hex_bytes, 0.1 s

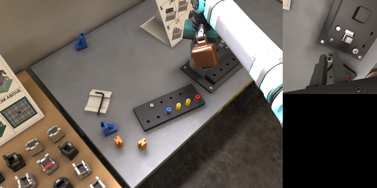R 200 698 639, 1 100 0, 98 -1 -20, 12. Camera 823, 0 84 54, 100 0 0

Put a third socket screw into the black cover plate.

82E82182F8097FA765FFF
